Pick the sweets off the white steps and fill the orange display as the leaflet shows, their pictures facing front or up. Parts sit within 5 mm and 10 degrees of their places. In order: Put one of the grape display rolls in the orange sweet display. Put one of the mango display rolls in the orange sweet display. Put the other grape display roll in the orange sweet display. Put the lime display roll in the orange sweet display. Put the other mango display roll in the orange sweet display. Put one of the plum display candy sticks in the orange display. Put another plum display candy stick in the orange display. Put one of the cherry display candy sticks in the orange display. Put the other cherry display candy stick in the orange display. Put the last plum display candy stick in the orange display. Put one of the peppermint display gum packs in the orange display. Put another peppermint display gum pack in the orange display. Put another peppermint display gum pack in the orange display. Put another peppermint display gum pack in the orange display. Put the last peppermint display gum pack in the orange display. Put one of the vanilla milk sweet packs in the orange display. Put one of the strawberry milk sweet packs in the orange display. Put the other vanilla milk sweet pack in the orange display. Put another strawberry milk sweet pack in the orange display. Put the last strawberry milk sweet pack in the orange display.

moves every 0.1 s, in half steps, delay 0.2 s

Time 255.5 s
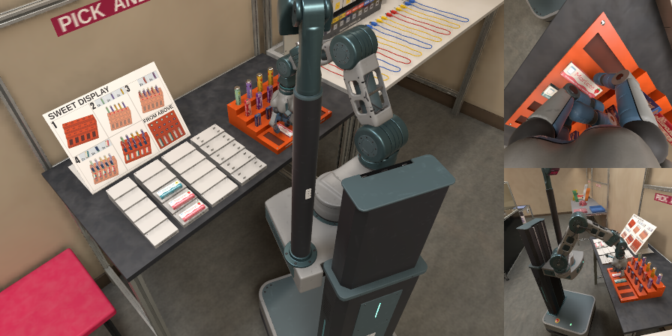C545 R514743548490599502431491572000t500523627i527500660m500482594r473500660e559639499

Rr507500501
Rr508500501
Ri499500500r509500499
Rr506500498
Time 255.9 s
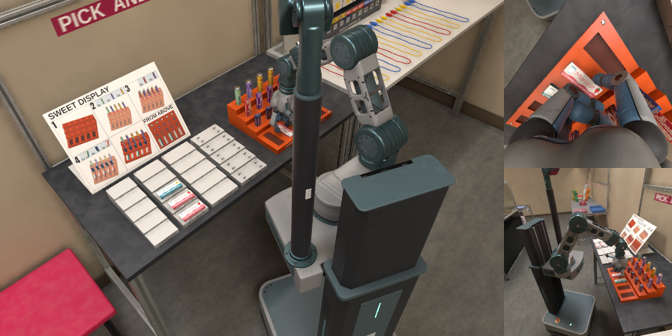C545 R515743548490599502431491572000t500523627i525500660m500482594r474500661e559639499

Rr501500498
Rr493500499
R497490497r492500499
R496472499500502500500r492500499
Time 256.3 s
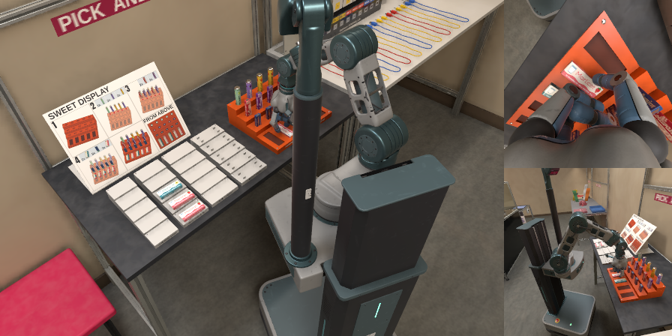C545 R515743548490599502431491572000t500523627i524500660m500482594r479500660e559639499

R485460490498510499500i501500499r497500499
R464462473497522501500i501500498r501500498
R442474457497532501500i502500498
R431486447496536500500
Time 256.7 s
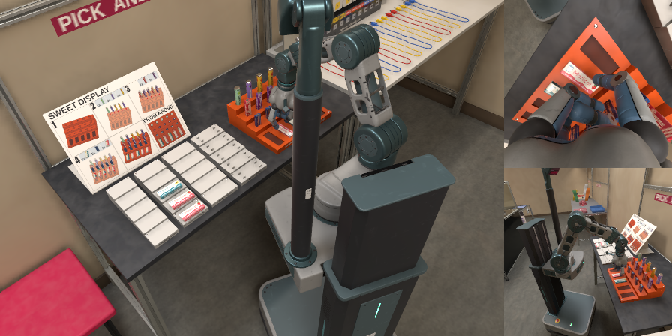C545 R512737546490599502434492575000t500523627i524500660m500482594r472500659e560637497

R424492442496538500500
R420494440496538500500
R420494440496538500500
R422494441496538500500
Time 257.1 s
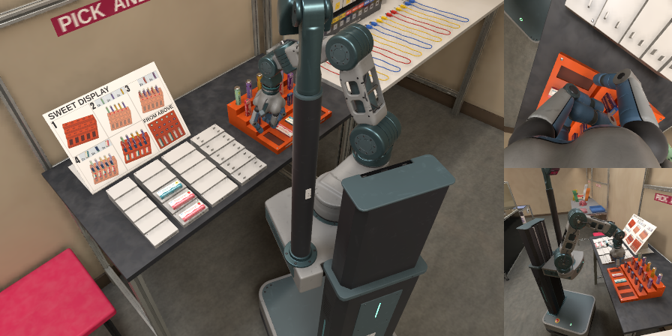C545 R498734535490600502456494590000t500523627i526500658m500482594r474500658e555635494

R422494441497538501500e461508489
R422494441497538503500
R422494441497538503500
R422494441495538502500
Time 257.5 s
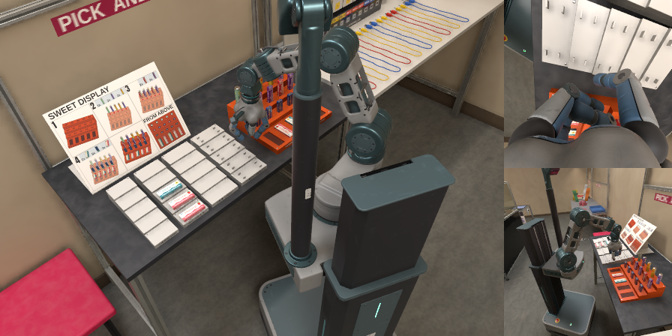C545 R482733523491600503482496598000t500523627i526500658m500482594r474500658e547636492

R420494440496538500500
R422494441497538501500
R422496441497538501500
R422494441497538503500
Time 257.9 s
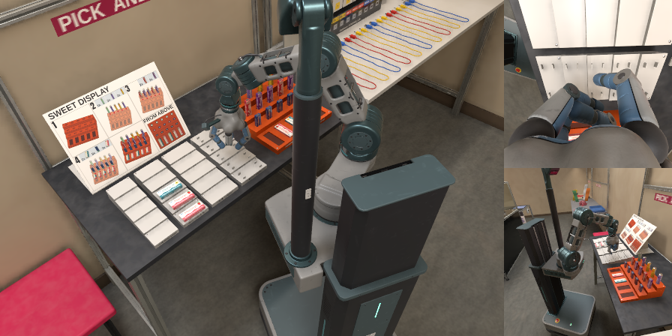C545 R466732510491600502510498600000t500523627i526500658m500482594r474500658e537638491

R422494441495538502500
R422494441495538502500e442522488
R422494441497538501500e436526483
R422494441497538501500e438526482
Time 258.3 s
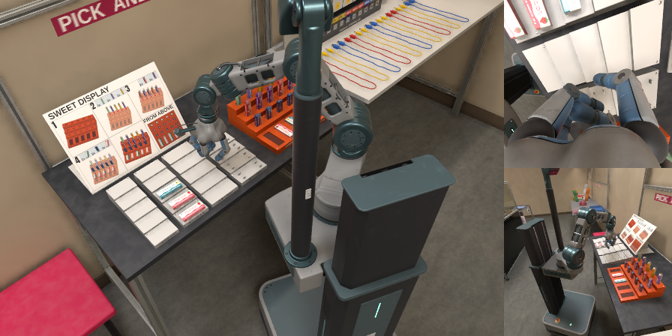C545 R449730498491600502536501593000t500523627i526500658m500482594r474500658e524641489

R422494441497538503500
R422494441497538503500
R427496445497536501500
R434504450497532501500
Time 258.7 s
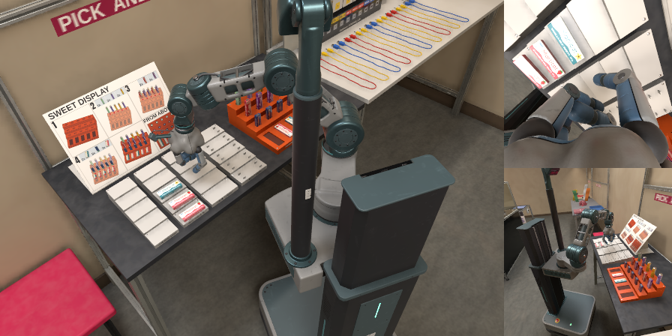C545 R433729486491600502560503580000t500523627i526500658m500482594r474500658e511646486

R454512464497524501500
R477520482499514502500
R493522495499506502500
R500516500
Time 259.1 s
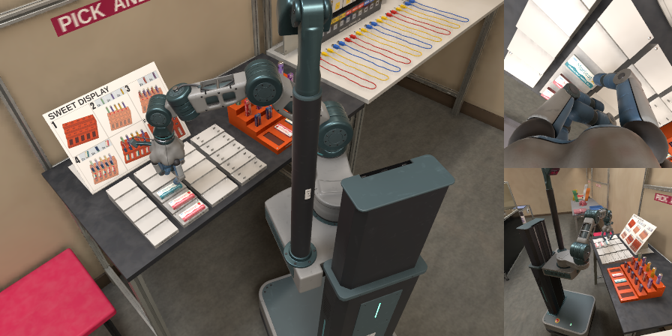C545 R422730477492600502576505565000t500523627i526500658m500482594r474500658e498651482

R500506500
hold
hold
hold
hold
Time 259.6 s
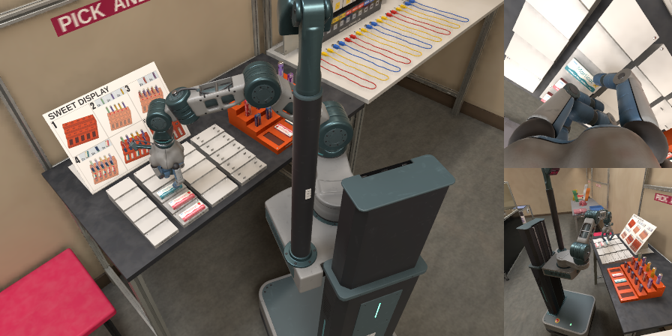C545 R421733476491600502576505564000t500523627i526500658m500482594r474500658e497652481

hold
R499520502
R499540504502498501500
R499546502
R500536500
R500522500
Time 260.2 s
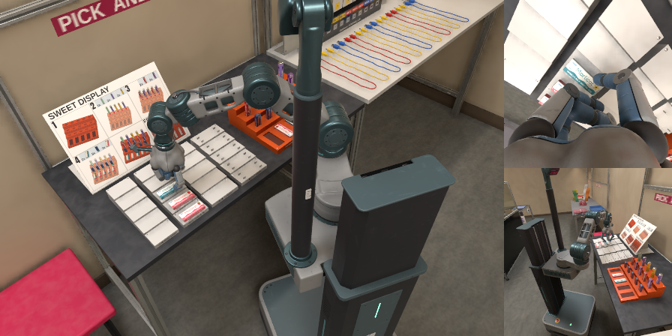C545 R421737477491600503576505565000t500523627i526500658m500482594r474500658e496653481

hold
hold
Ri501500499r500500499
hold
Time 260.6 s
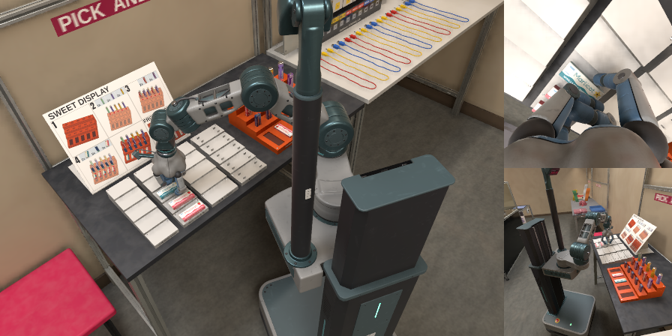C545 R421742477491600503576505565000t500523627i526500658m500482594r474500658e495655481

Ri492500500r508500500
hold
Rr508500500
Ri492500499r509500500
Ri488500497r510500499
Ri485500495r512500497
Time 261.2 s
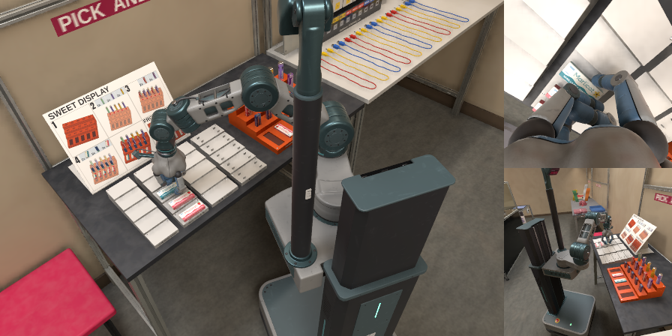C545 R421742477491600503576505565000t500523627i522500659m500482594r477500659e495655481

Ri482500492r516500493
Ri483500492r517500492
Ri484500492
Rr518500492
